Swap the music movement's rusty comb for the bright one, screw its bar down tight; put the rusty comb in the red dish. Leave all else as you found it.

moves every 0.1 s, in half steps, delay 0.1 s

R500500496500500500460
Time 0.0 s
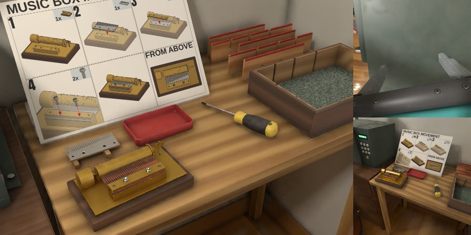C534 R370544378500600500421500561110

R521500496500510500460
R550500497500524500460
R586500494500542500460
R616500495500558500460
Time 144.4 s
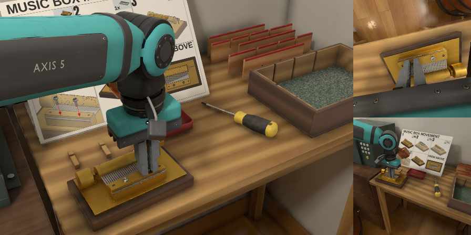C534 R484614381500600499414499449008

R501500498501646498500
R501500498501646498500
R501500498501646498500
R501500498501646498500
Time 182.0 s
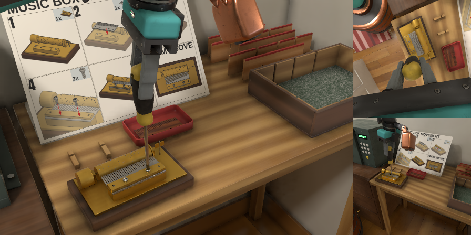C534 R483573381483598495463498593033

R502510497499528502500
R499510497497528501500
R499510497497526501500
R499510497497526501500
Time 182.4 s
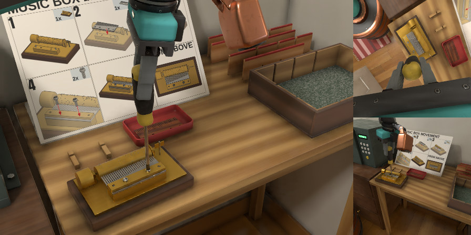C534 R483573381482598498478498597033

R502510497499526502500
R502510497499528502500
R501510498499528502500
R501510498497528501500
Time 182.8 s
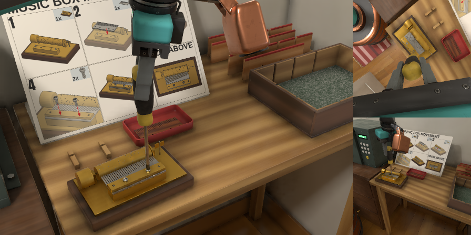C534 R483573381482598501490497599033

R501510498497528501500
R500500496500498500500
hold
hold
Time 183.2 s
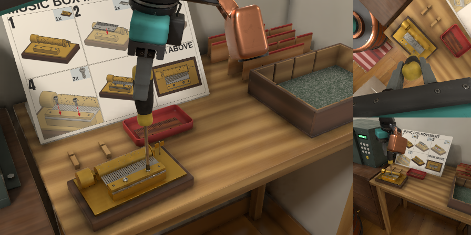C534 R484573381482598502498498600033

hold
hold
hold
R501496498
R501492498
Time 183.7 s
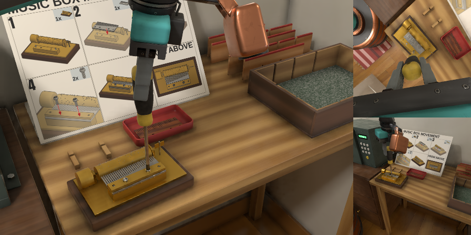C534 R483573381482598501495498600033

R501488498
R502488497
R502490497
hold
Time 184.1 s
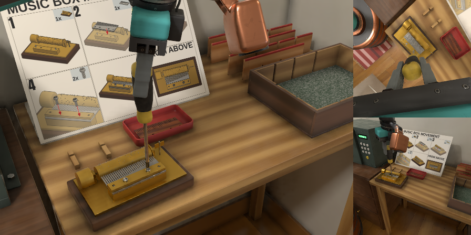C534 R483572381482598501495498600033

hold
hold
R509478501503494502500
R520460505510484506500
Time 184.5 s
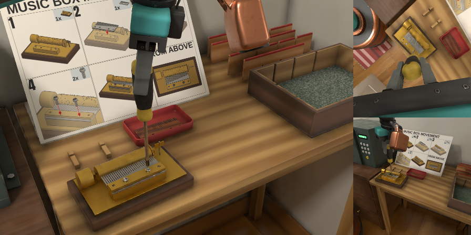C534 R483571381482598501494498600033

R542462515523462513500
R562482524537440519500
R579504531548426521500
R585516537556422518500
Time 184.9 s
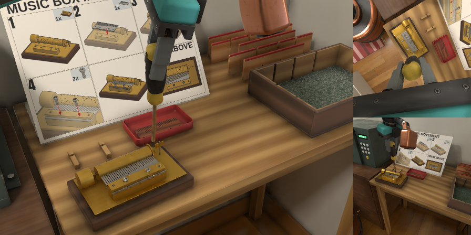C534 R490566384473596509473484595033

R586526540562424512500
R585532542567426508500
R582540542571428504500
R580546546574430499500
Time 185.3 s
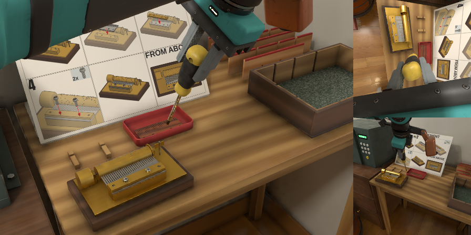C534 R504570391458587525439452563033

R580552550579436495500
R575556554581440491500
R572562560583446488500
R570566563585450484500
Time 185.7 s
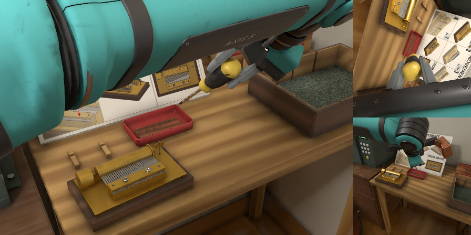C534 R516578399448573543423438512033

R565570567589456482500
R562574572591460478500
R557576577595468476500
R553578581596474474500
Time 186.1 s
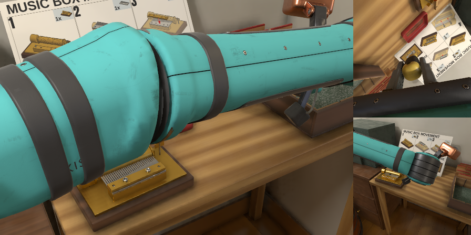C534 R526588409442556559420450468033

R548584578594480473500
R543592570588486475500
R532608553561492482500
R520618534535498490500
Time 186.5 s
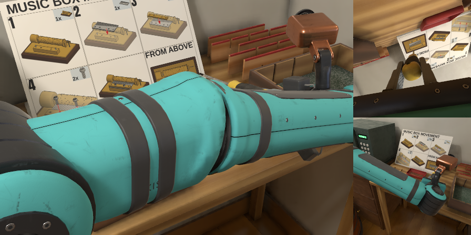C534 R534601423439529574421487440033

R509610517
R501592505503500499500
R501558498
R499532497
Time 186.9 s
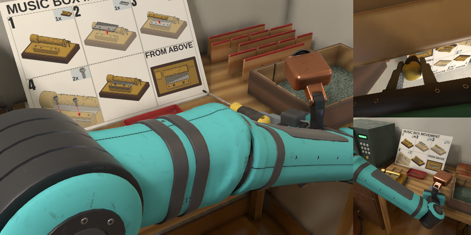C534 R536619427439520577421500438033

hold
R501502498
hold
hold
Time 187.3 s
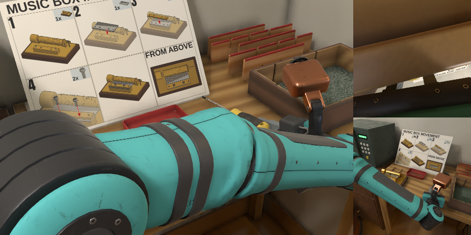C534 R536623427439521577422500438033

R502502497
R502506497
R502512497
R502514497
R502512497
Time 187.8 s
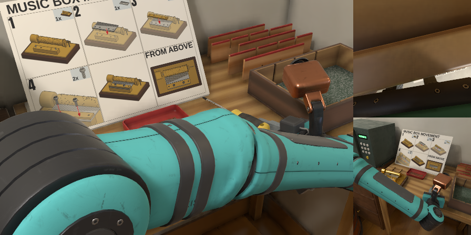C534 R536624427439521577422500438033

hold
hold
hold
R501500498502500501519
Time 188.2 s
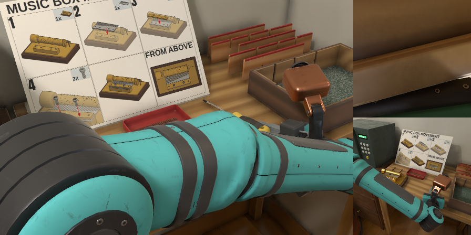C534 R537625427439521577422500438033

hold
hold
R499502497500500500500
hold
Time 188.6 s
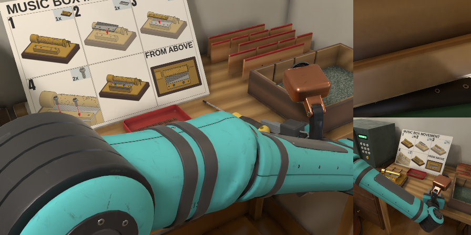C534 R537625427439520577422500438052

hold
R502496497
R509474489
R517448478
R523424467494500494500
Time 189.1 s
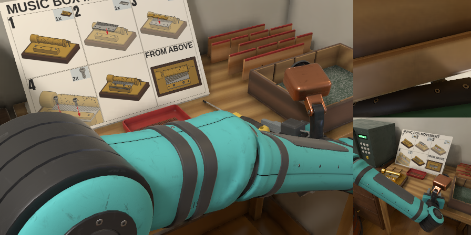C534 R537623427439521577422500438052

R526416462485500487500
R529418461472500477500
R528424463462500469500
R529428461457502466500
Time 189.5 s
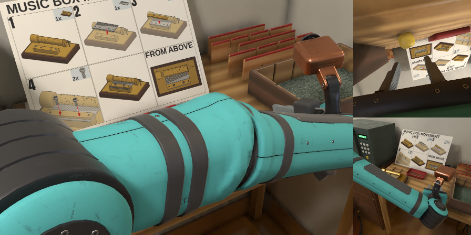C534 R541610421441533574422500438052

R529430461455502462500
R529432461456502463500
R530436464458500464500
R525444468464500470500
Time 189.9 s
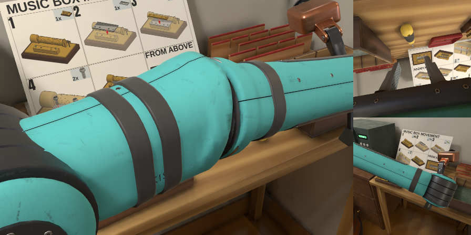C534 R545600416449558564421500438052

R519454474470500476500
R513472482481502485500
hold
hold
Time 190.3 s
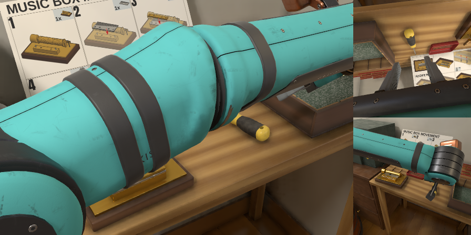C534 R549592412460576551421500438052

hold
hold
R499500497
hold
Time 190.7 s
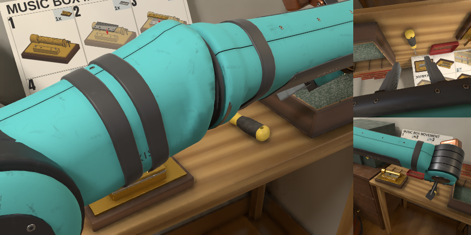C534 R549592411461576551421500439052

hold
hold
hold
hold
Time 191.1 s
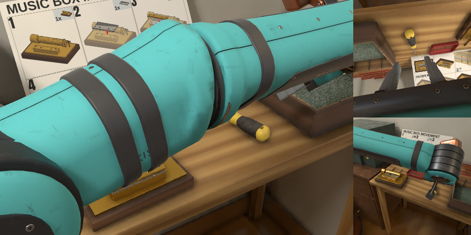C534 R549592411461576551421500439052

done
